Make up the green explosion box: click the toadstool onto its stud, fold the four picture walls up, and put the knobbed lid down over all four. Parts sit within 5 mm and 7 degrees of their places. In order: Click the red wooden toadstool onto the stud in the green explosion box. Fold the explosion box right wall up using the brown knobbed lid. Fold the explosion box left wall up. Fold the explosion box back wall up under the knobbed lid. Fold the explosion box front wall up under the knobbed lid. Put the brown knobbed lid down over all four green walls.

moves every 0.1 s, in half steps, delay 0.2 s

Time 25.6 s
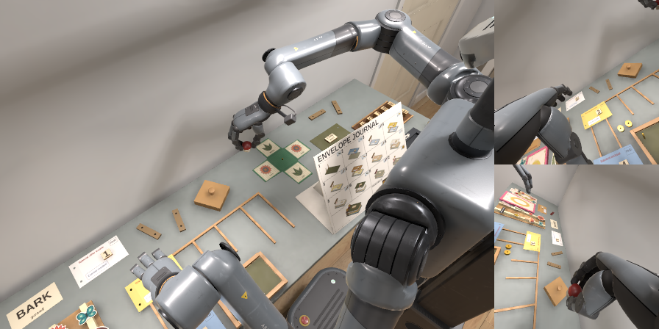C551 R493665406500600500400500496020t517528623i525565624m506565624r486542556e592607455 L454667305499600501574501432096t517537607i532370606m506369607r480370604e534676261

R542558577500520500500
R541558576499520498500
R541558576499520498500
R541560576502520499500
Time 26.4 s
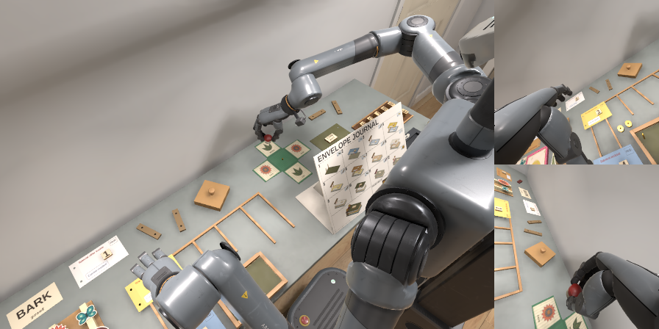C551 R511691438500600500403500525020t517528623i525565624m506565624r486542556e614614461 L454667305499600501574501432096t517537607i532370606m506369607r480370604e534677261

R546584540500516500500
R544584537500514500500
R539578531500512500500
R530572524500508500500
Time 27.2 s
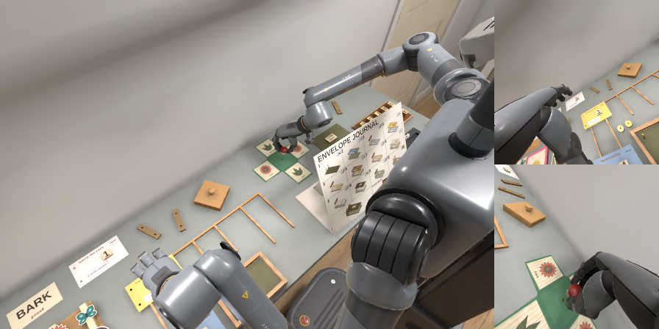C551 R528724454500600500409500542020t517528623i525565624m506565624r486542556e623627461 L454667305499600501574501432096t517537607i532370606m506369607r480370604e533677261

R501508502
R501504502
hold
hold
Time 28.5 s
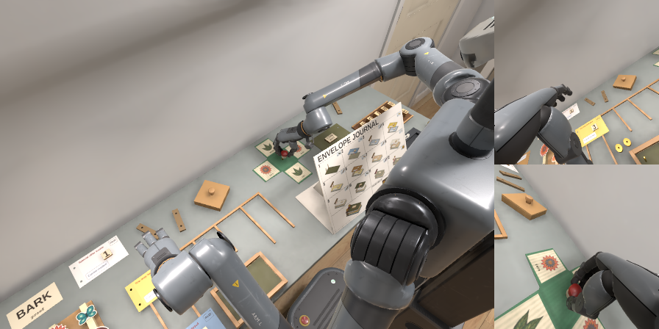C551 R529729455500600500409500542020t517528623i525565624m506565624r486542556e622630461 L453668320501599511566507425096t517537607i532370606m506369607r480370604e530677263

L522498654532530491500e456498528
L534496663534532487500e453496531
Ri500495499r500501500 L547494667534532483500e453494534
L564494667532530479500e451490535
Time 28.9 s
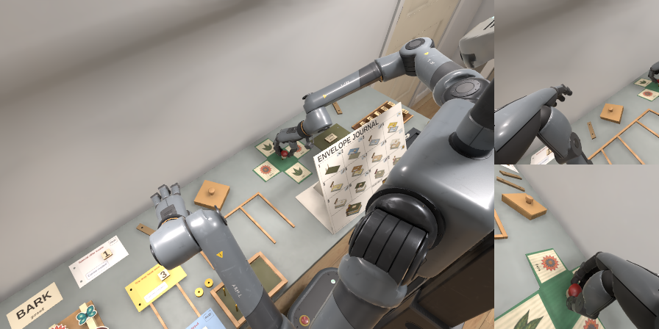C551 R529729454500600500409500542020t517528623i525565624m506565624r486542556e622630461 L456667351512595530550521416096t517537607i532370606m506369607r480370604e521676268

L577496659532530475500e451488535
L589500650529528470500e450484538
L593506638522524466500e450480538
L594514623518520464500e452476537
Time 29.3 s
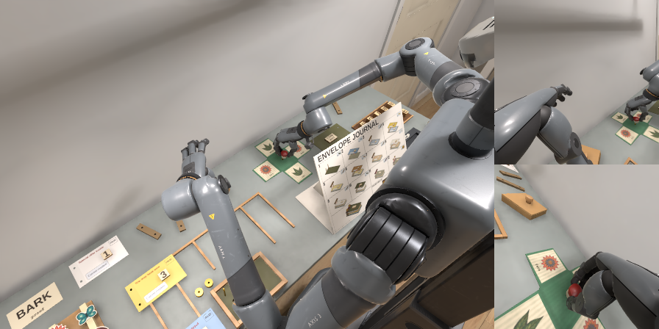C551 R529730455500600500409500542020t517528623i525565624m506565624r486543556e622630461 L472666387536582545534533412096t517537607i532370606m506369607r480370604e510674276

L590524605513514463500e455472535
L583534588506510462500e456470532
L572544574501504465500e458468531
L556554558496498465500e463466528
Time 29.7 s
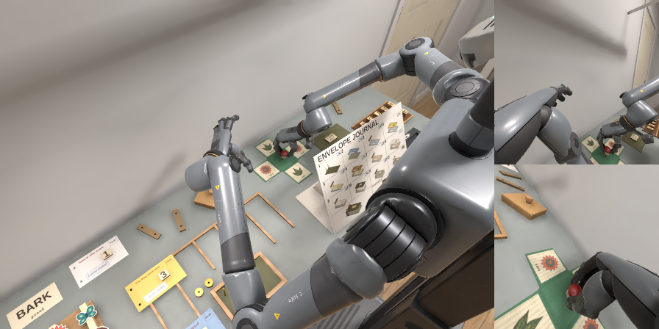C551 R529729455500600500409500542020t517528623i525565624m506565624r486543556e622630461 L492669412562564545531533411096t517537607i532370606m506369607r480370604e499668285

L541560543493494467500e466462524
L524566530490488471500e466462522
L508570521489484476500e470464520
L494568510487482482500e475464517
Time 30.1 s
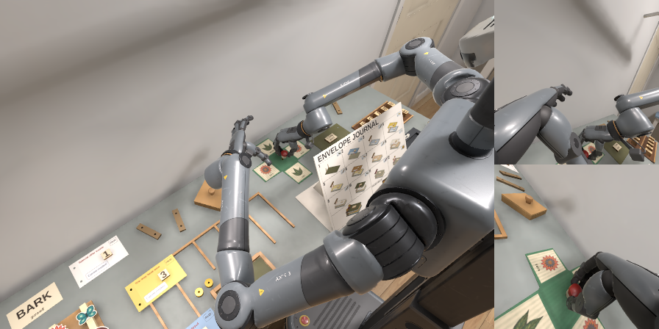C551 R529729455500600500409500542020t517528623i525565624m506565624r486543556e622630461 L504681424576548544539521410096t517537607i532370606m506369607r480370604e490661292

L483566503487482485500e477464516
L476562495486482487500e480468514
L470556492488482491500e483470510
L471546489490482494500e486474508
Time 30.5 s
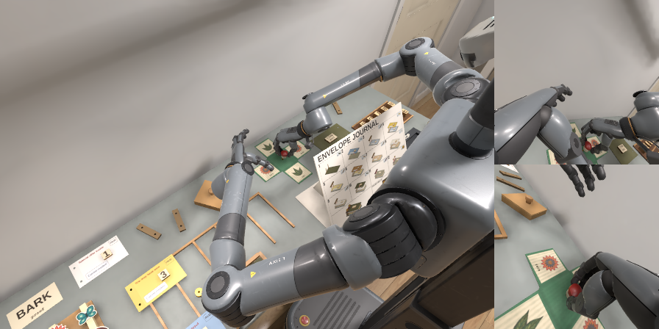C551 R529729455500600500409500542020t517528623i525565624m506565624r486543556e622630461 L502695426576542550552506415096t517537607i532370606m506369607r480370604e485654295

L470538487492484498500e489478504
L475528489495488499500e490482506
L483518491496492498500e492488507
L491508496e496492505
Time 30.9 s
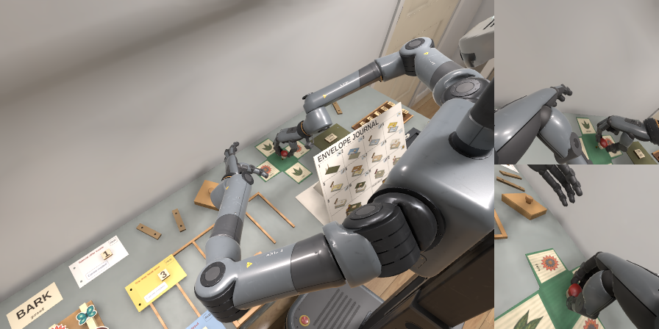C551 R529730455500600500409500542020t517528623i525565624m506565624r486543556e622630461 L496705424572542556562498422096t517537607i532370606m506369607r480370604e482649297

L497504499e499498503
Le499500503
hold
hold
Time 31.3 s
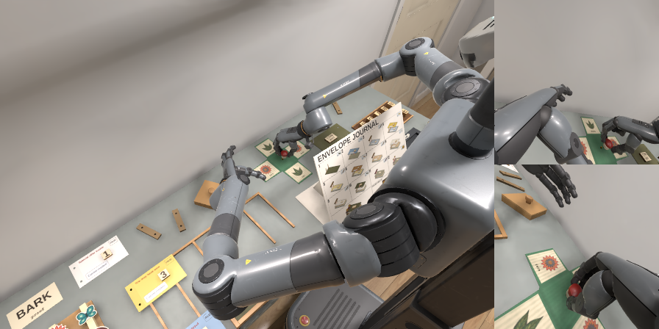C551 R529729455500600500409500542020t517528623i525565624m506565624r486543556e622630461 L494707424570542557564497423096t517537607i532370606m506369607r480370604e481647298

R498502501t501513497i500494499m500493498 L505506504
R498506501t501514496i500493498m500492497 L510514510
R497510502t501515496 L517526518
R496512505 L524538525
R498512504 L528546528
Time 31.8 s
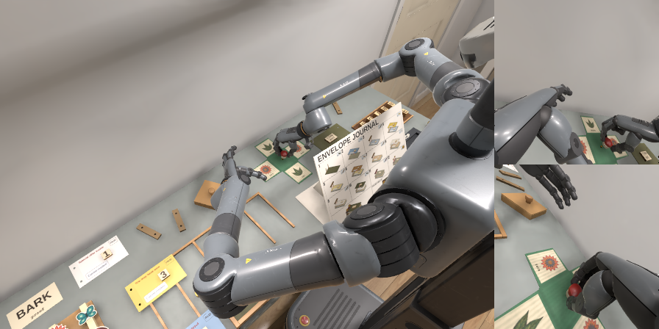C551 R529730455500600500409500542020t517528623i525565625m506565624r486543556e622631461 L495708425571542557564497423096t517537607i532370606m506369607r480370604e481648299

R498510501 L528544528498500501500
R500508500 L521532520
R500508500 L512518514
R500506500 L507510505
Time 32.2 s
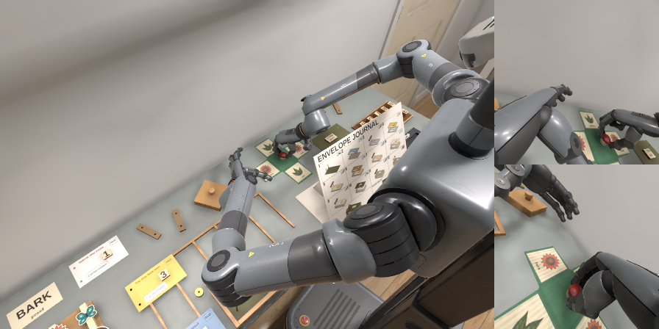C551 R528733455500600500409500542020t517529623i525565624m506565624r486543556e621632460 L501717430571542557564496423096t517537607i532370606m506369607r480370604e484655306

R500504500
hold
hold
R500502500
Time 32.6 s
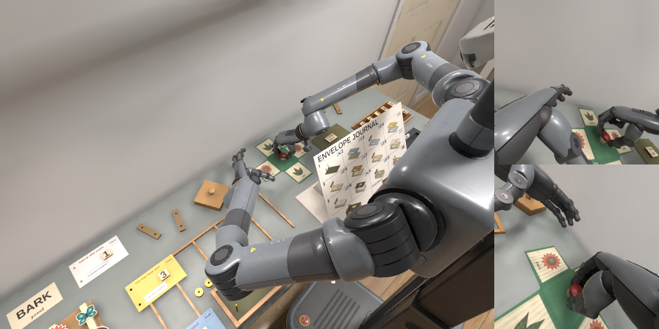C551 R528734455500600500409500542020t517528623i525564624m506565624r486543556e620633460 L502720432570543557564496423096t517537607i532370606m506369607r480370604e485656308

hold
Rt502518494i500493498m500490496
R500504500t503526491i499489497m500486494
R500506500t503527490m500485494
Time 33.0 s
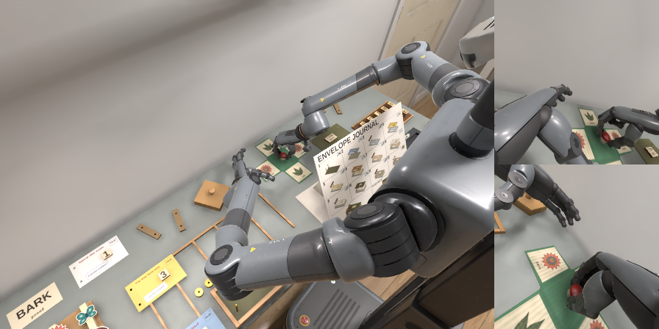C551 R528734455500600500409500542020t517528623i525564624m506565624r486543556e620633460 L502720432570543557564496423096t517537607i532370606m506369607r480370604e485656308

R500510500
R502516499
R502518499
R500516500
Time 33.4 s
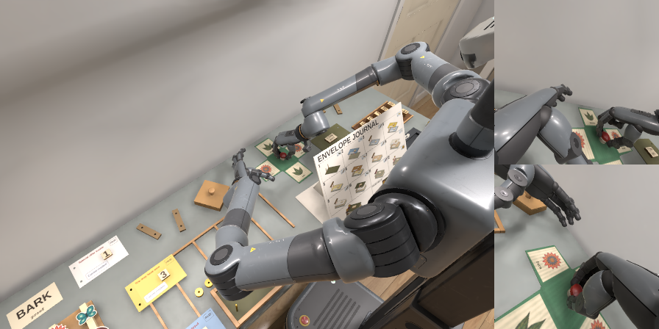C551 R528735455500600500409500542018t517530623i525563624m506566624r486543556e620634460 L502720432570543557564496423096t517537607i532370606m506369607r480370604e485656308

hold
R501512502
R501508502
R501504502
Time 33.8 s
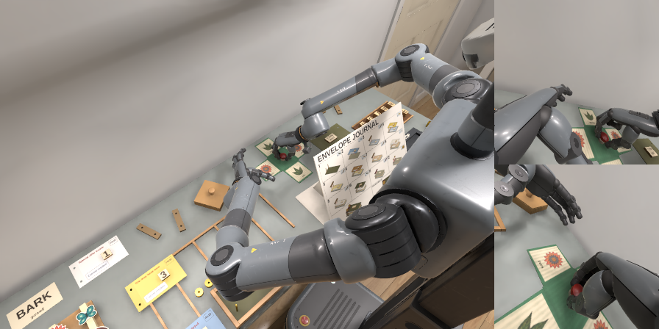C551 R528736455500600501409500542018t517530623i525562624m506566624r486543556e620635460 L503720432570543557564497423096t517537607i532370606m506369607r480370604e485656308

R501502502
R501500502
hold
hold
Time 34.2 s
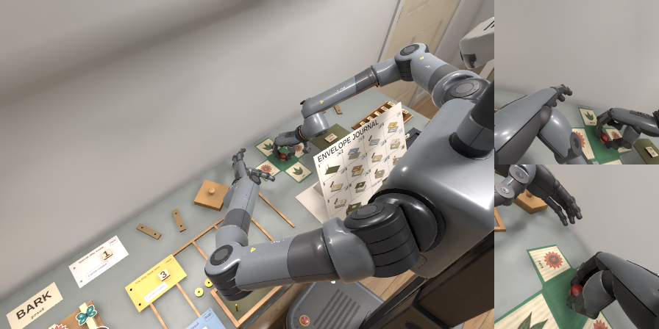C551 R528736455500600500409500542018t517529623i525562624m506566624r486543556e620634460 L502720432570543557564496423096t517537607i532370606m506369607r480370604e485656308

R503496501498500504500t503528489i499490496m500483492
R504490502493500508500
R505484504486500515500
R508478507481500520500
R511474507479500524500
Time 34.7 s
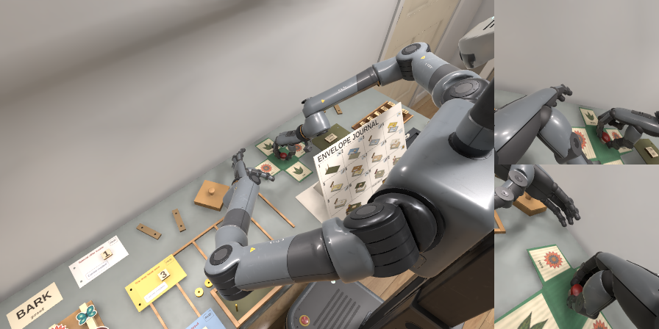C551 R528735455498600498409498542018t517530623i525562624m506566624r486543556e622634460 L502720432570543557564496423096t517537607i532370606m506369607r480370604e485656308

R511476507478500526500
R510478510477500527500
R513482511477500527500
R511484512477500527500
